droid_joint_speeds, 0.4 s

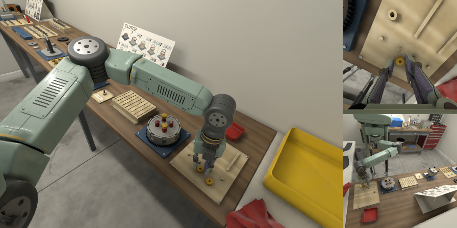R joints -43 107 95 109 75 80 -104, 691 -99 42, 0 0 -100, 65 -76 0, 28. Torso joints 619. Base. Camera 378 -246 547, 52 54 -66, 76 -64 8

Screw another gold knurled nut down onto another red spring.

[0.01, -0.03, 0.04, 0.01, 0.04, -0.03, -0.01, 0.89, 0.000, 0.000, 0.000, 0.000]
